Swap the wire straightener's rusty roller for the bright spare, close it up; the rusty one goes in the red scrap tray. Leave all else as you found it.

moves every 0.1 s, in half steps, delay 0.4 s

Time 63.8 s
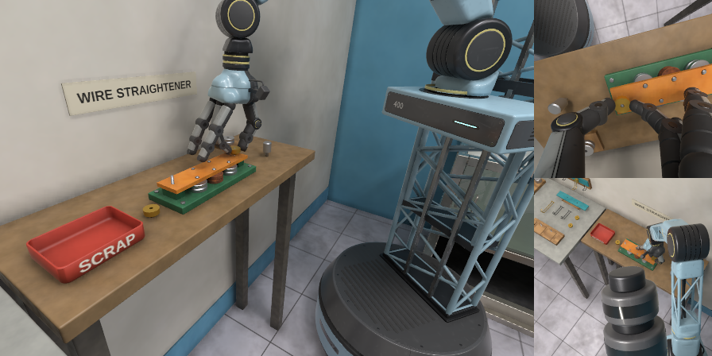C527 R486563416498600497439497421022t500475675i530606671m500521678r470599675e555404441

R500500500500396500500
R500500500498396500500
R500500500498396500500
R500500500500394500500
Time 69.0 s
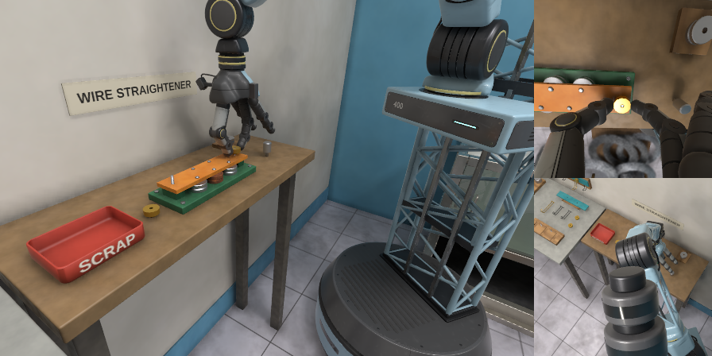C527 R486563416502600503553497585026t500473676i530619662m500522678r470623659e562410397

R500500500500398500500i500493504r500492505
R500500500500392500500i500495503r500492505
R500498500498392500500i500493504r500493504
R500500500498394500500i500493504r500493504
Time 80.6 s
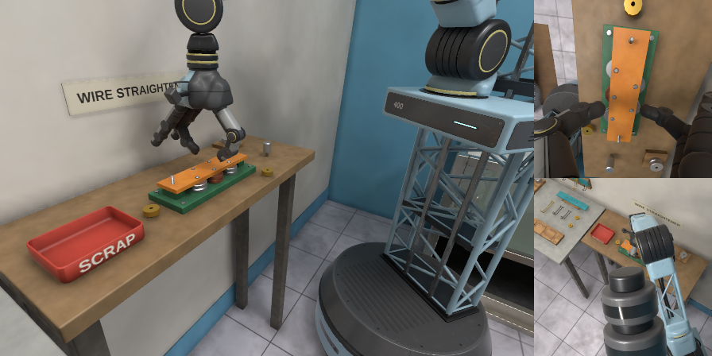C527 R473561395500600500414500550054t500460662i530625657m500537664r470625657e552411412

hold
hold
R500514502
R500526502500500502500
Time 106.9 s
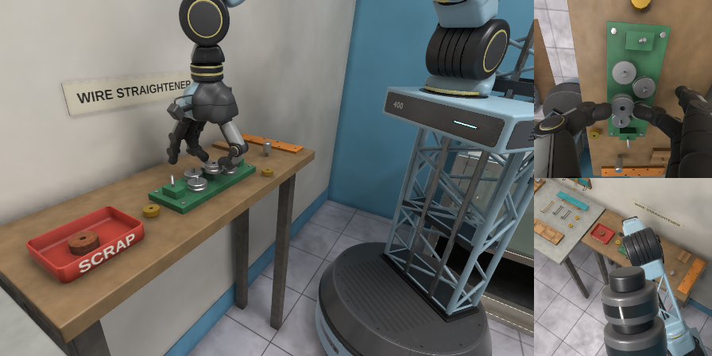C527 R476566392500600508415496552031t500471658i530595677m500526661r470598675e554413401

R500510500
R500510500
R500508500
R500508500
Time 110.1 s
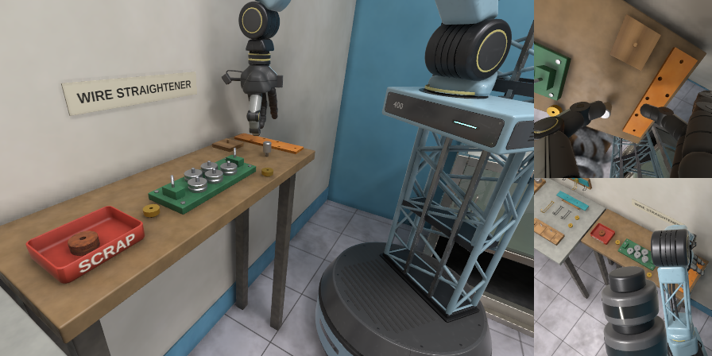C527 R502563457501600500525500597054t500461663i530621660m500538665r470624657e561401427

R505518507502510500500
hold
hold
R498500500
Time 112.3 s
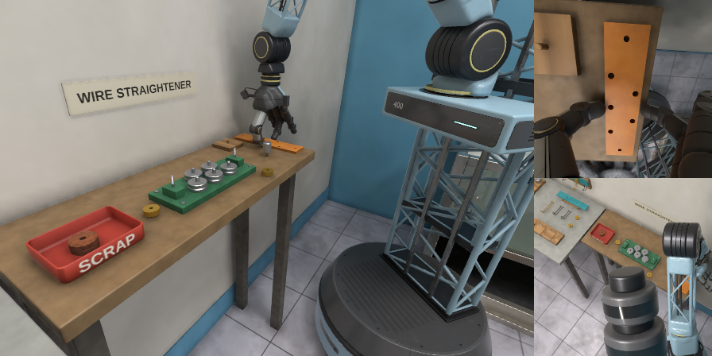C527 R507578470500600500552500585053t500461662i530621660m500537664r470625657e550408434

Rt500498503m500498499
Rt500503501i500502498m500494497r500496503
Rt500505500i500499500m500493497r500494505
Rt500506496i500499501m500492497r500493506
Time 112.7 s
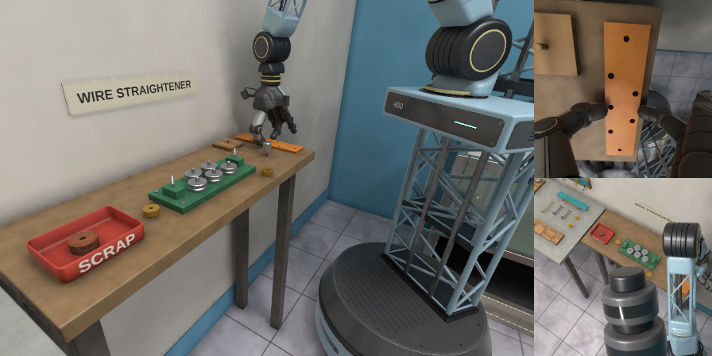C527 R507578470500600500552500585046t500463659i530620661m500532660r470625657e550408434

Rr500493506
Ri500501499r500493505
Rt500506497m500491497r500496503
Rt500507498i500499501m500490497r500498501
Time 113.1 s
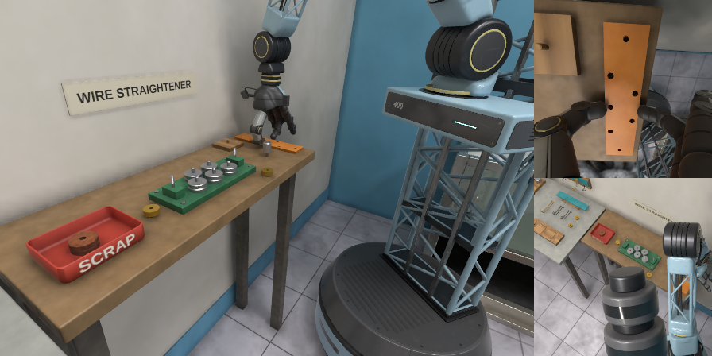C527 R507578470500600500552501585046t500463661i530616664m500532660r470619661e550408435

Ri500497502m500489497r500497502
hold
Rt500508497m500488496r500495503
Rt500509496i500496503m500487495
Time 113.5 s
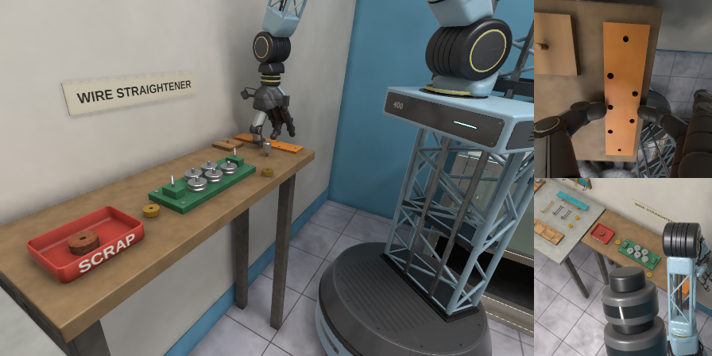C527 R507578470500600500552500585046t500463659i530617663m500532660r470613666e550408434

Rt500510496i500495503m500486495r500496502
Ri500495503m500485495r500497502
hold
R500498500t500511495i500495503m500484494r500497502
R500488500500496500500t500512495i500494503m500483493r500496502
R499474496500492500500
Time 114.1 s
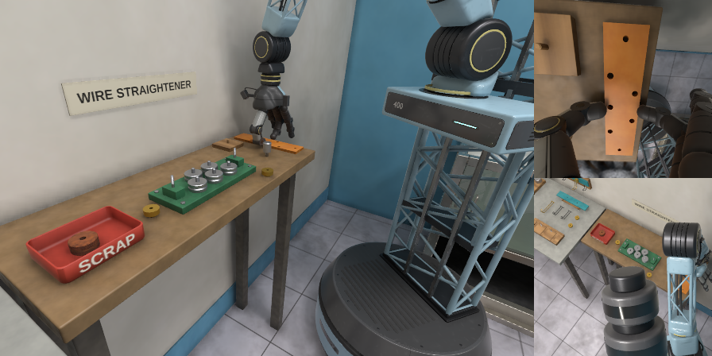C527 R507578470500600500552500585046t500463660i530610668m500532660r470607670e550408434

R493456484500482500500t500513494i500495503m500481492r500496502
R486444468500468500500
R473444445500456500500t500514494i500496502m500480492r500497502
R464454422500450500500i500496502m500479491r500497502
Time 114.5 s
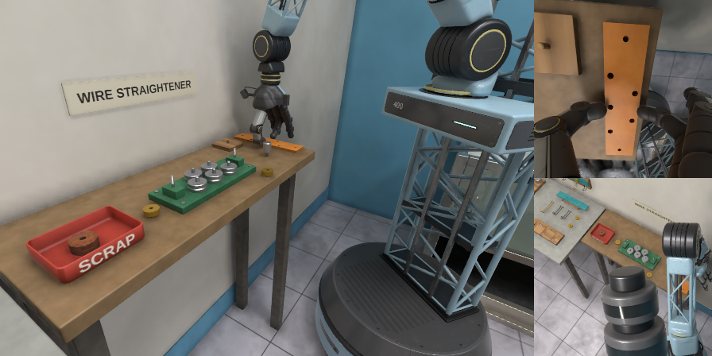C527 R507576470500600500550500587046t500463660i530603672m500532661r470603672e552406434

R457468407500446500500t500515493i500496502m500478490r500496502
R454480402500446500500
R454486402498446500500i500497501r500497501
R454488400498446500500
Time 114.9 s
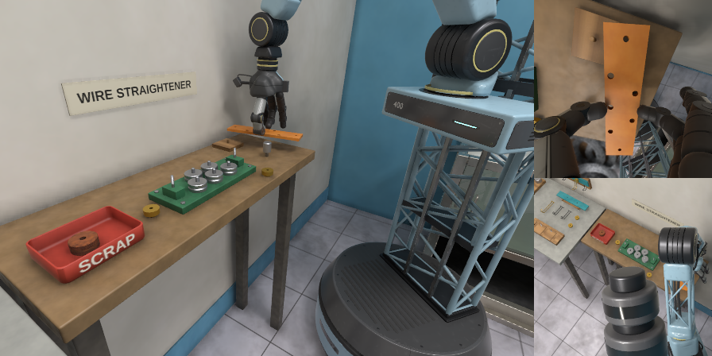C527 R502565459500600500524500597046t500463660i530599674m500532661r470600674e560401428

R454488400498446500500
R454488402500446500500m500477490r500499501
R454488402500446500500
R454488402498446502500
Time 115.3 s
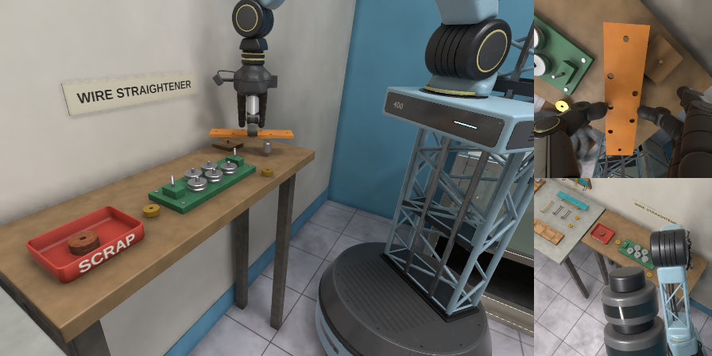C527 R493562439500600500484500599046t500463659i530595676m500532661r470596676e561402422

R454490400498446502500
R456492404498448500500
R459496409500452500500
R464500422498458502500
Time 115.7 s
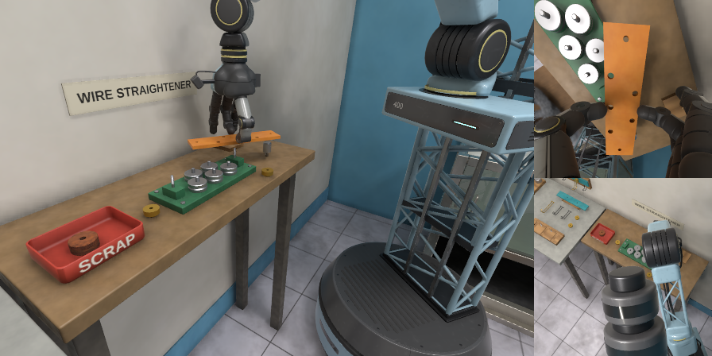C527 R483560418500600500447500585046t500463659i530595676m500532661r470595676e560404416

R476508443498468502500
R483512466498478500500
R493510486500488500500
hold
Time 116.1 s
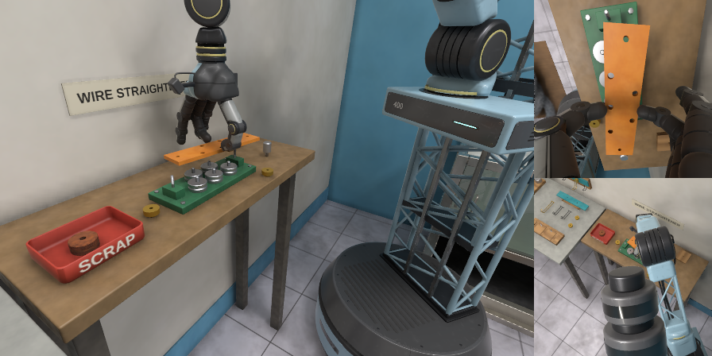C527 R475559399500600500421500561046t500463659i530595676m500532661r470595676e555409411

hold
hold
hold
R500500500500502502500
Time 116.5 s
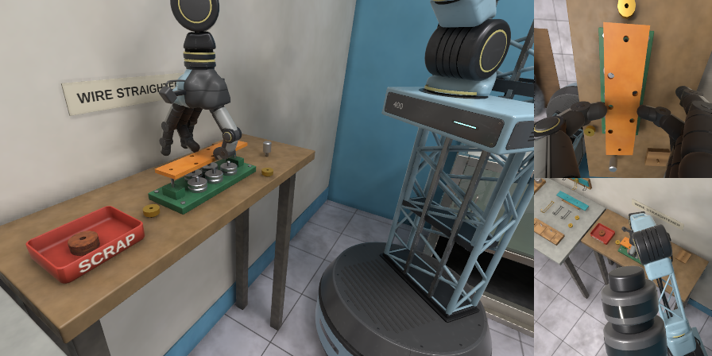C527 R472561395501600500415500552046t500463659i530595676m500532661r470595676e553411410

R500502500501502504500
R500506500501502504500
R500508500502500502500
R500510502
R500510500
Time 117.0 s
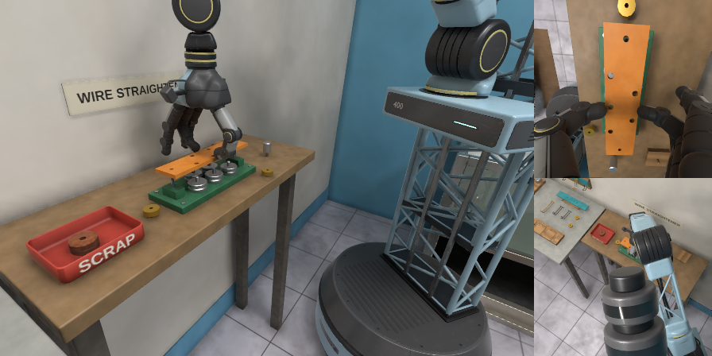C527 R472561395499600500415499553046t500463659i530595676m500532661r470595676e553411409

R500510500
R500510500
R500510500
R502510500
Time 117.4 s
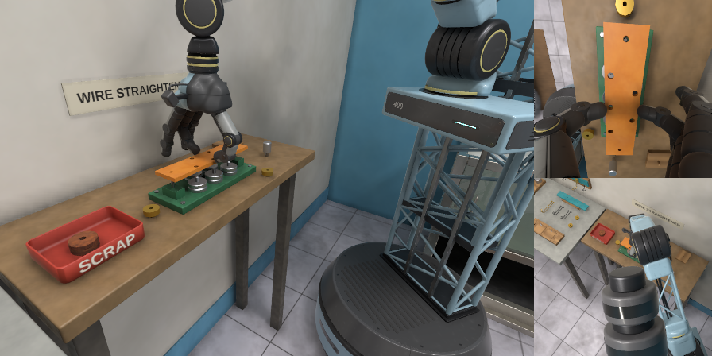C527 R472563395498600501415498553046t500463659i530595676m500532661r470595676e553412409

R500510500
R500510500
R500508500
R500508500
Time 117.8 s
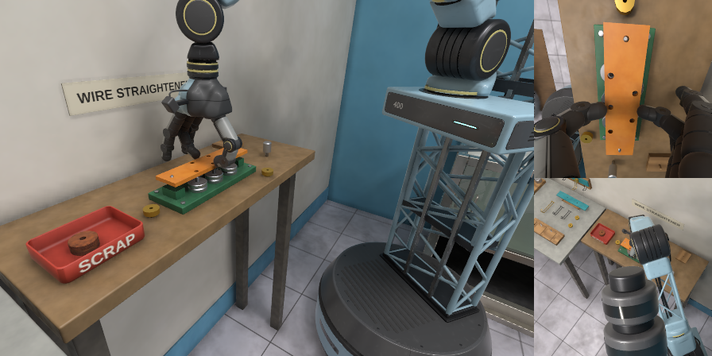C527 R472566395498600501415498553046t500463659i530595676m500532661r470595676e551413408

R500508500
hold
R500498500
hold
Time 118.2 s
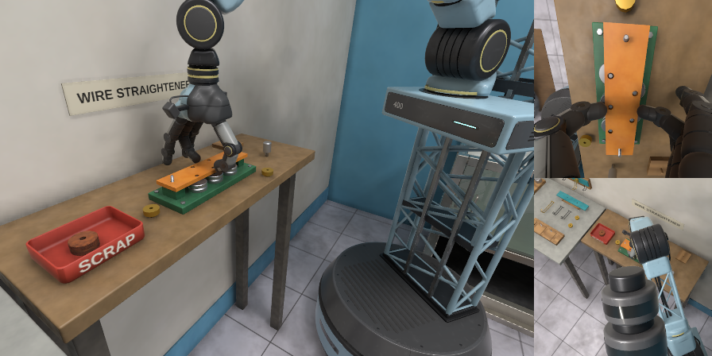C527 R472568395498600501415498553046t500463659i530595676m500532661r470595676e550414408

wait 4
Ri500499501m500478490r500499500
Rt500507497m500489496
R502498500t500500501i500500499m500499500r500501500
Rt500499501i500500499m500501500r500501500
R500496500
R500490500t500499502i500501500m500502500
R500480500t500497504i500513494m500505503r500512493
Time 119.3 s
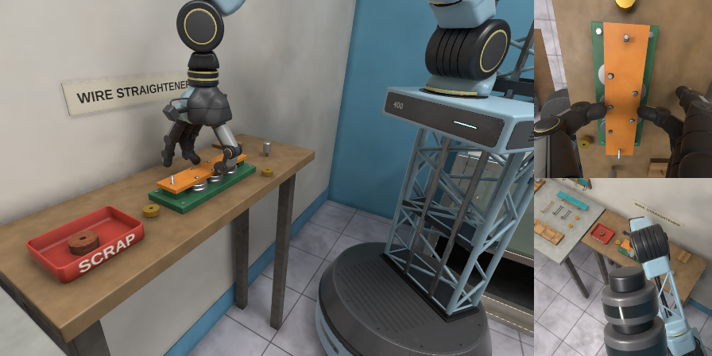C527 R472569395498600501415498553046t500463659i530595676m500532661r470594677e550414408

R502466500t500498502i500517491m500504502r500520488
R500458500t500500499i500521487r500520487
R500462502i500518488r500516489
R500474502i500513491r500511491
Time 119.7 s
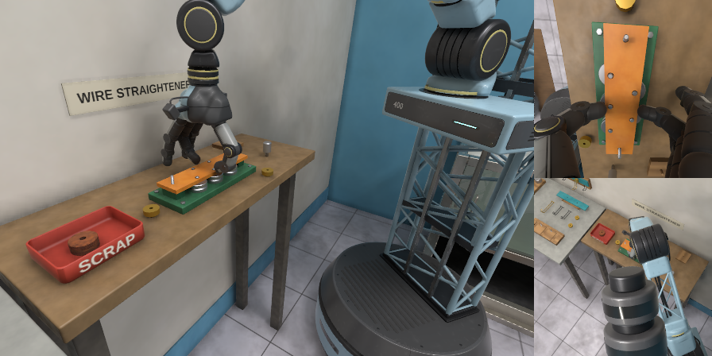C527 R472568395498600501415498553048t500462661i530596675m500533661r470596676e551413408

R498486500i500507494r500508494
Ri500503497r500505496
hold
Ri500505496
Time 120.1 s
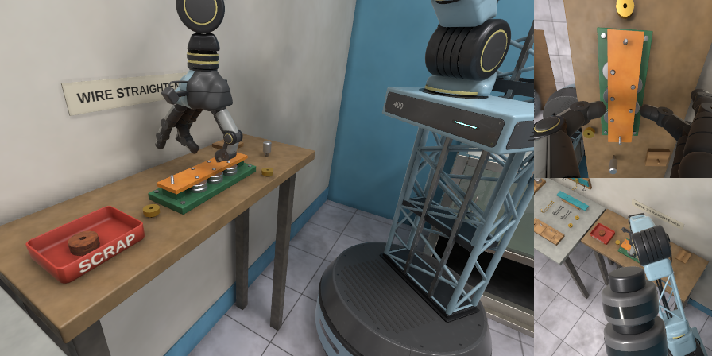C527 R472560395498600501415498553052t500461662i530620661m500537663r470618662e555410409

R502500502
Rt500493507i500503497m500506506
Rt500476516m500523514
Rt500460516m500536515
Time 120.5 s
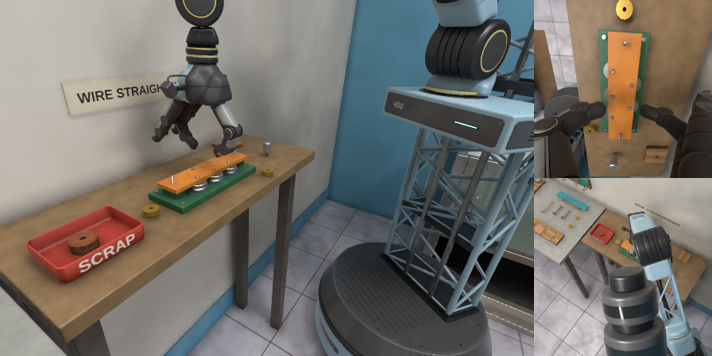C527 R472559395498600501415498553052t500462661i530621660m500537663r470625657e555410409

Rt500459510m500540509
Rt500471503
Rt500485500m500518499
Rt500491498
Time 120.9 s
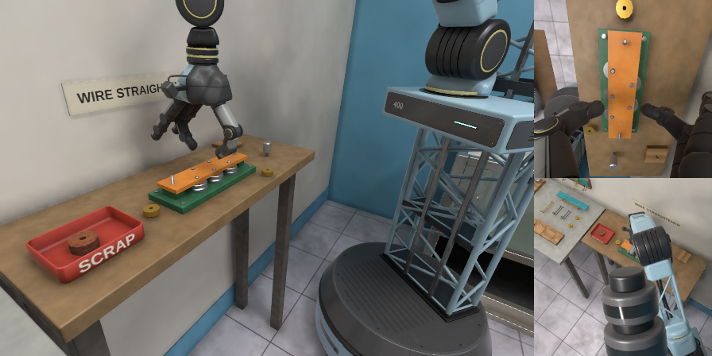C527 R472559395498600501415498553080t500448672i530624657m500551674r470624657e555410409

Rm500505499
Rt500498498m500498499
R502500500500496500500t500503499m500494500
R506500501500490500500t500507499m500491500
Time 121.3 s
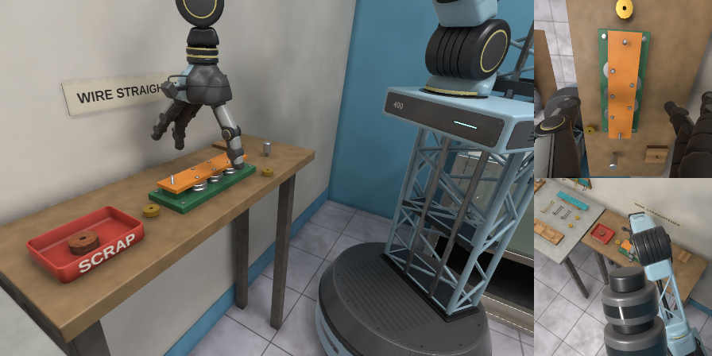C527 R472559395498600501415498553152t500412678i530624657m500588679r470624657e555410409

R507500504500486500500t500509500m500490500
R511502506500482500500t500510500m500490500
R513502505500476500500t500509500m500490500
R517502506500470500500t500508500m500490500
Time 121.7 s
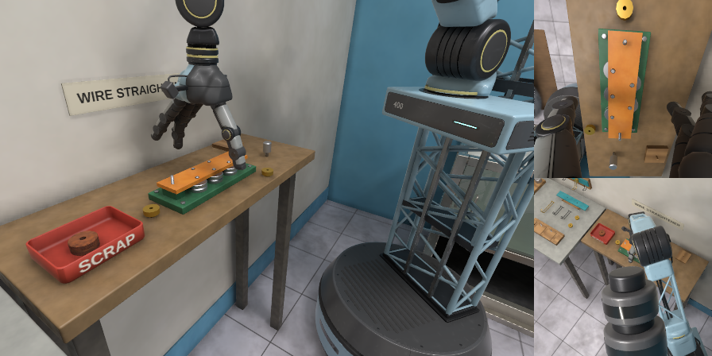C527 R472559395498600501414498552151t500412676i530624657m500585678r470624657e555409410

R519500508500466500500t500506499m500489499
R520502511500462500500t500506499m500489499
R524502511500458500500t500507499m500489500
R526504512498454500500t500508500m500489501
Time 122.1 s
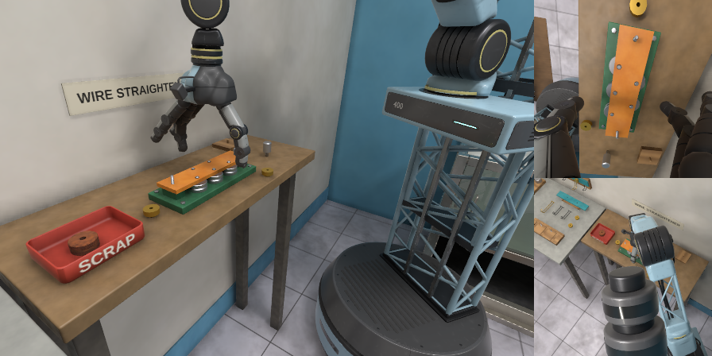C527 R475560396498600501408497538127t500423677i530624657m500573678r470624657e556408412

R526502510498454500500t500508500m500489501
R526502512500454500500t500509500m500488500
R526504512500454500500t500509500m500489500
R526504512500452500500t500509500m500489500
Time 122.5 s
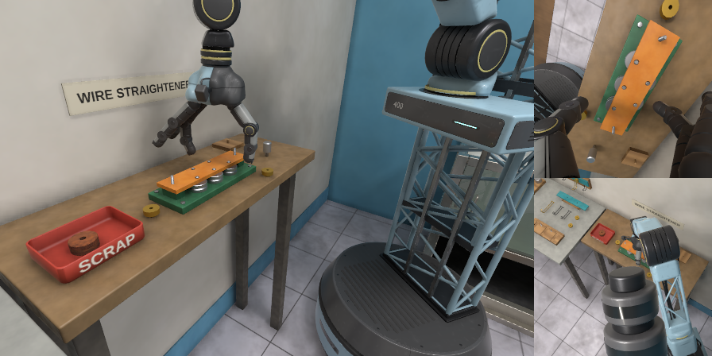C527 R479560398497600500401497510106t500430676i530624657m500560678r470624657e557406418

R526504512500452500500t500509500m500495500
R526502512500454500500t500509500m500495500
R526502510498454498500t500509500m500495500
R524504511498454498500t500510500
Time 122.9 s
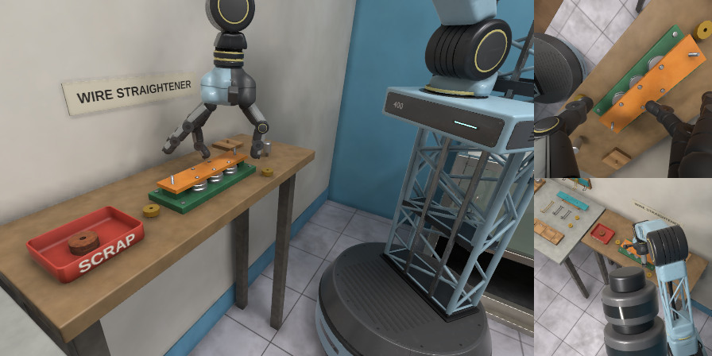C527 R485561400497600499403497476084t500439676i530624657m500546678r470624657e558404424

R526504512500454500500t500511500
R526504512500454500500t500502500m500495499
R526504512500454500500t500508499i500496504m500486497r500498502
R524504511498454500500t500502500i500501500m500501500r500500499
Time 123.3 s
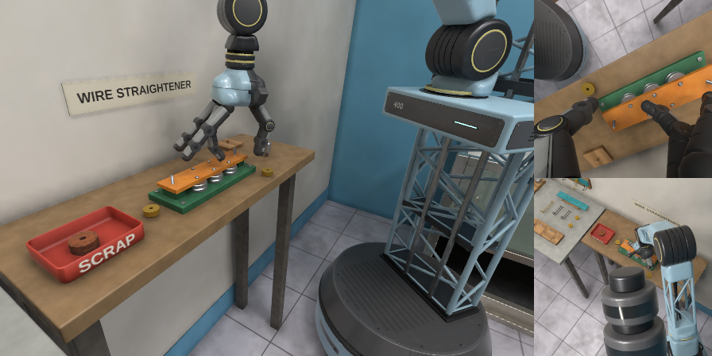C527 R490561402498600498417497445068t500449676i530624657m500540678r470624657e559402430

R526504510498454500500m500502500
R526504512500454500500t500502500m500508501r500502498
R524506511500454500500r500505496
R525506509500454498500r500505496
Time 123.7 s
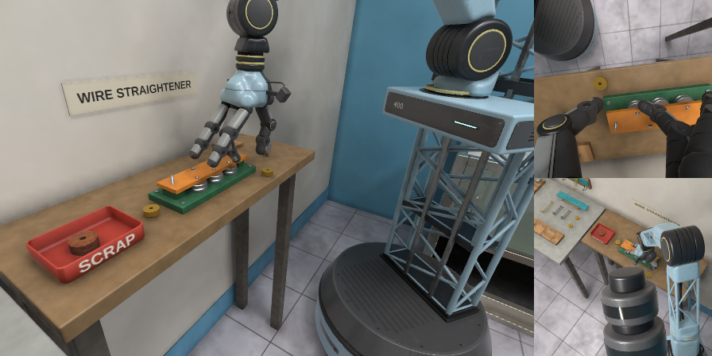C527 R495563405498600497440497420051t500456676i530623658m500531677r470624658e560401435

R522506511498456498500
R520508511498460500500
R519508508500466500500
R515506505500472500500
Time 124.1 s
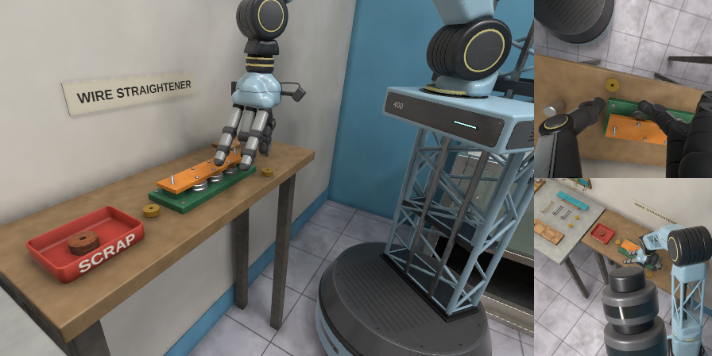C527 R501564407499600497470496405056t500459676i530624658m500538678r470623658e560400440

R511508505500476500500
R509508504500480500500
R506506501500486500500
R502504500500490500500
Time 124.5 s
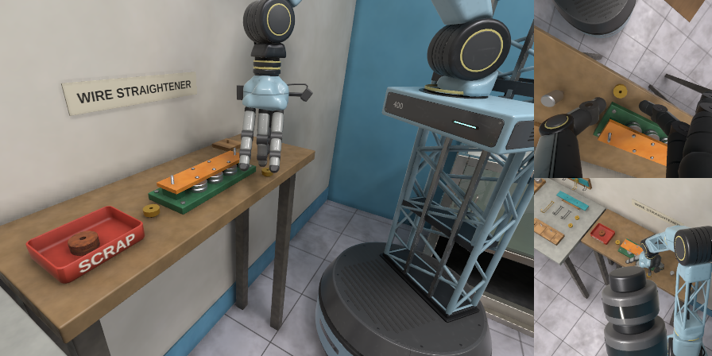C527 R505565409500600496497496400056t500459676i530624658m500538678r470624658e560400444

hold
hold
hold
hold
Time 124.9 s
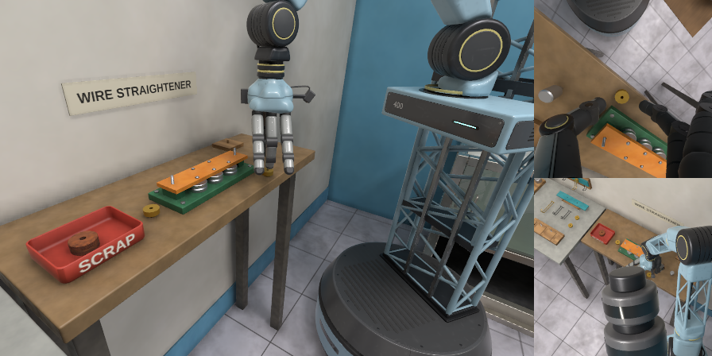C527 R507566409501600497511496401056t500459676i530624658m500538678r470624658e559401446

hold
R500508500t500503500m500497500r500501499
R500516500t500507500m500494500
R502522498t500510500m500496500
R502522498500500502500t500505500m500496500
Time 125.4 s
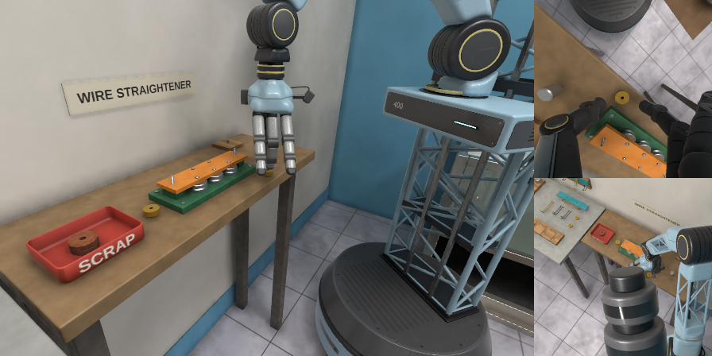C527 R507567409501600496512496401056t500459676i530624658m500538678r470624658e559401446

R502520500t500505500m500496500
R500518500t500505500m500494500
R500516500t500508500m500492500
R500514500t500510500m500490500
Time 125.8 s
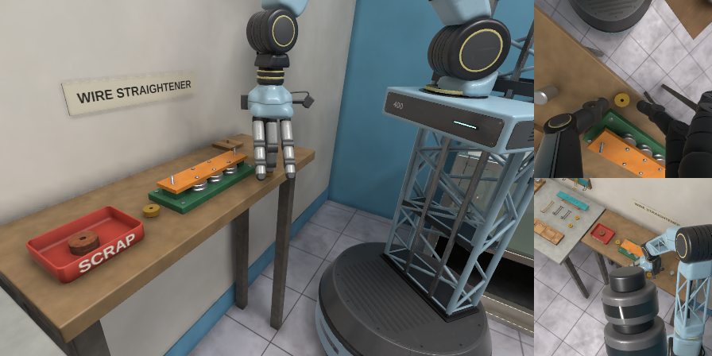C527 R507571409501600496512496401044t500466676i530624658m500533678r470623659e556403445

R500508500t500505500m500496500
Rt500505500m500496500
Rt500501499m500497499
Rt500505498i500498501m500491497r500499500
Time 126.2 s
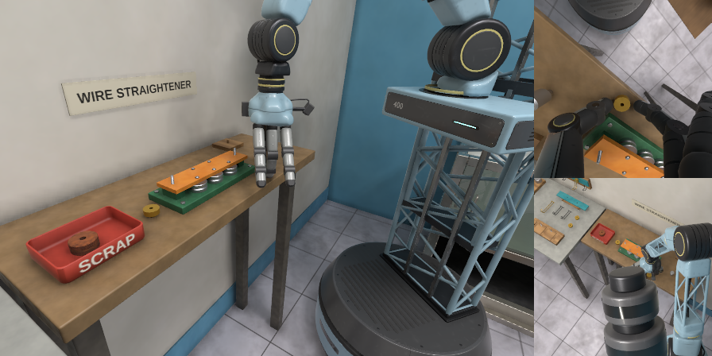C527 R507574409500600496512496401029t500473676i530624658m500525678r470623659e554405444

Rt500508497i500494505m500486495r500495504
Rt500509497i500491507m500486495r500492507
Rt500509497i500492506r500493505
Ri500495504r500495504
Ri500498501r500495503
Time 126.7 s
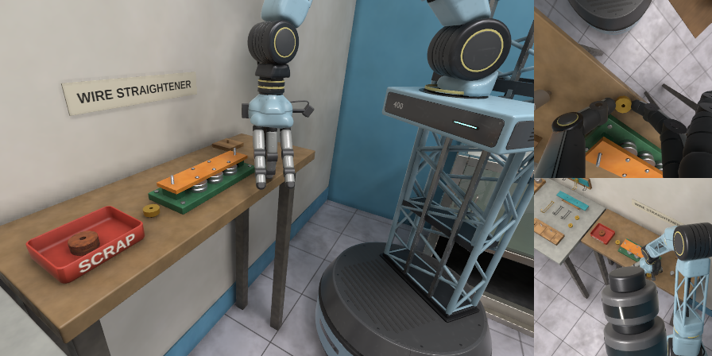C527 R507574409500600496512496401024t500476676i530621660m500523677r470620661e553405444

Rr500494504
R500498500500498500500
R500488500500490500500i500495503r500494503
R498476500500476500500i500494504r500496502
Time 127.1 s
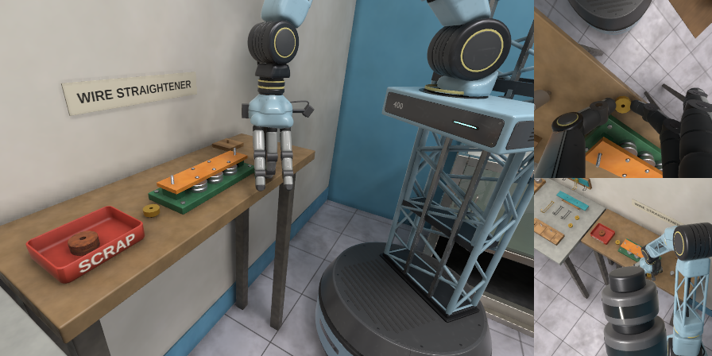C527 R507574409500600496512496401023t500476675i530609670m500522677r470611668e553405444

R495462503500448500500i500494504r500496502
R491454504500422500500r500495502
R480454506500408500500i500499500
R474456507498404500500i500501499r500495502
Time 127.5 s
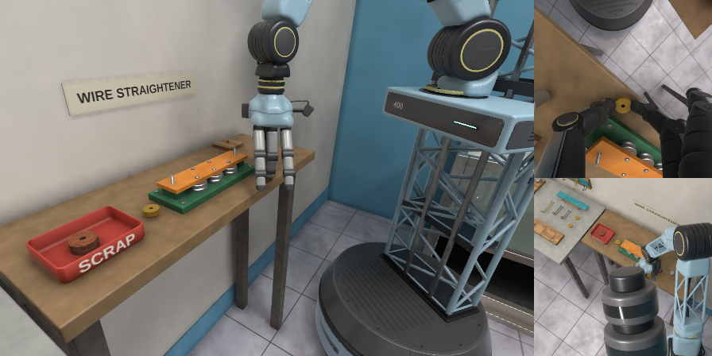C527 R507573409500600496517496401023t500476675i530607671m500522677r470604672e555404445

R467464509498404498500i500500499r500495502
R462468514500404500500i500498501
R458476513500404500500i500496502
R454480512500404500500i500495502
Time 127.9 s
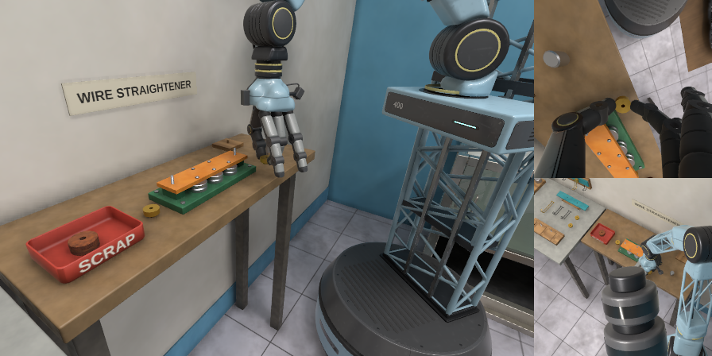C527 R504564410502600497567497425023t500476675i530602674m500522677r470599675e557403457

R454486514498406500500
R454492514498408500500
R458498513500414502500i500497501m500487496
R469506510500434502500
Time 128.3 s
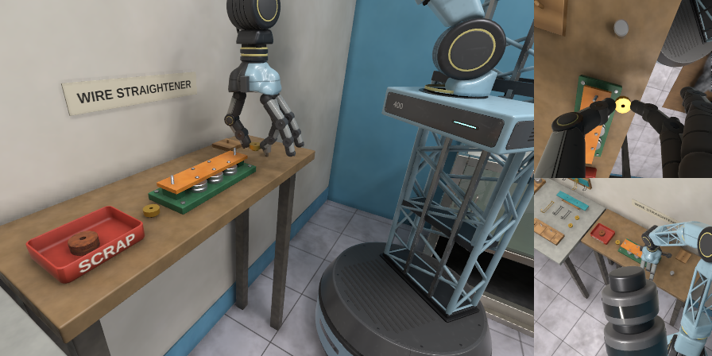C527 R496558413504600500599496486023t500476675i530600674m500522677r470595676e554408469

R485512505500456500500
R496508501500478500500
hold
hold
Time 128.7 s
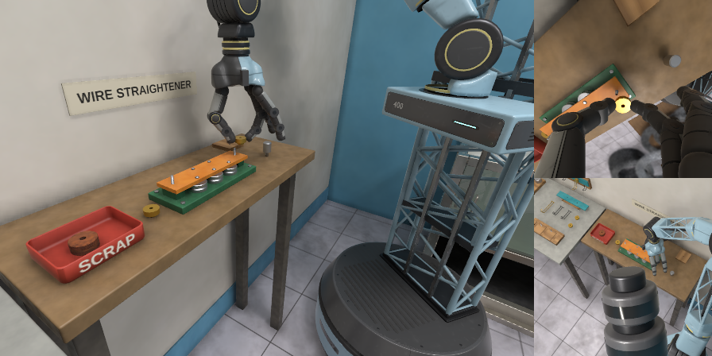C527 R487556416503600502588496548023t500476675i530596676m500522677r470594676e548416479

hold
hold
R500500500
R498504500
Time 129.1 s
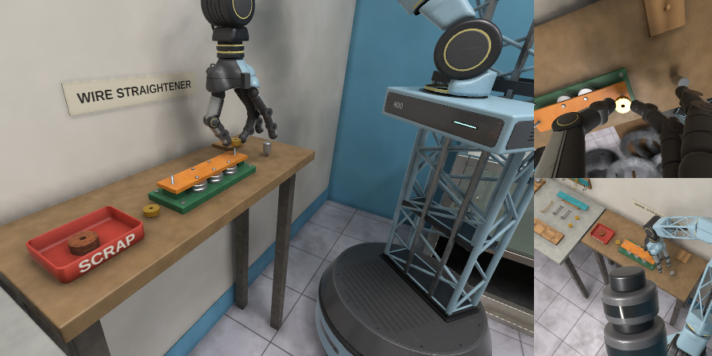C527 R486558416503600502580496560023t500476675i530595676m500522677r470594676e547417480

R498508500
R498510500
R500510500
R500510500
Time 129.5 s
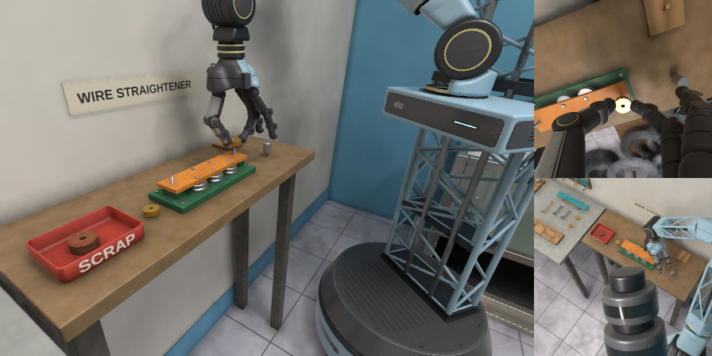C527 R486558416503600502580496559023t500476675i530595676m500522677r470594676e547418480

R500510500
R500508500
R500510500
R500510500
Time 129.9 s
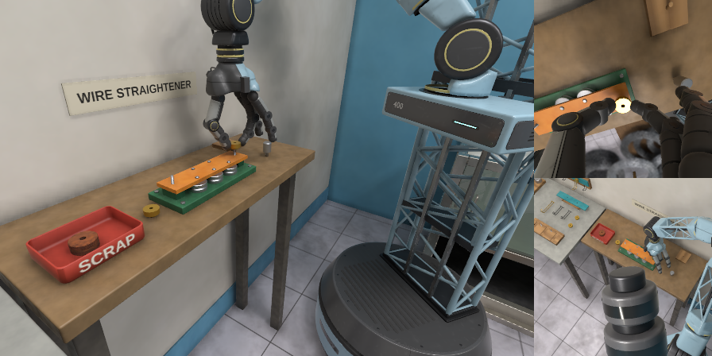C527 R486560416503600502580496559023t500476675i530595676m500522677r470594676e545419479

R500510500
hold
hold
hold
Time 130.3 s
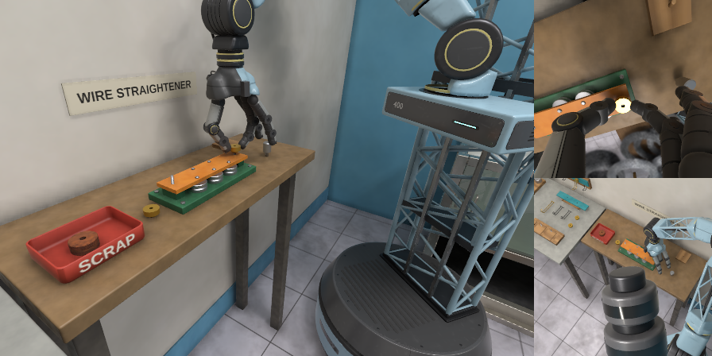C527 R485562416503600502580496559023t500476675i530595676m500522677r470594676e544420479

R502500500500530500500
R502500500500564500500
R502500498502588500500
R502500500502598500500
R502500498500604500500
